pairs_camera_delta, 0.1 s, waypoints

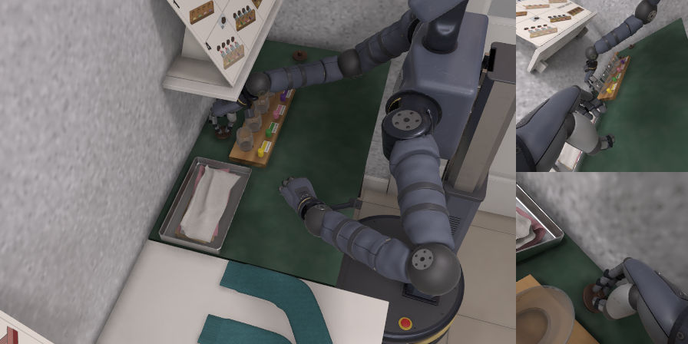R -116 -142 1820, -6 61 79, -100 -7 -2, 7, tips 15 35 124, 24 55 125, 6 58 125, -10 40 58, -21 40 53. L 112 74 1477, -6 32 95, 31 91 -29, 40, tips 15 -19 124, 21 -74 125, 4 -74 126, -13 -75 122, -28 -77 110. Base. Camera 1372, -5 -61 -79

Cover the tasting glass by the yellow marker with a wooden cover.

R: position x=+0 y=-2 z=-3 rotation rx=+0.3 ry=-0.3 rz=+0.2 grip=-7 thumb thumb_x=+2 thumb_y=+15 thumb_z=-5 index index_x=-2 index_y=-8 index_z=-3 middle middle_x=+0 middle_y=-8 middle_z=-4 ring ring_x=-1 ring_y=+0 ring_z=-1 little little_x=+0 little_y=+1 little_z=-1 | L: position x=+0 y=+0 z=+0 rotation rx=-0.1 ry=+0.0 rz=+0.1 grip=-1 thumb thumb_x=+0 thumb_y=-1 thumb_z=+0 index index_x=+0 index_y=+1 index_z=+0 middle middle_x=+0 middle_y=+0 middle_z=+0 little little_x=+0 little_y=+0 little_z=+0 | base forward=+0 left=+0 turn_left=+0.0
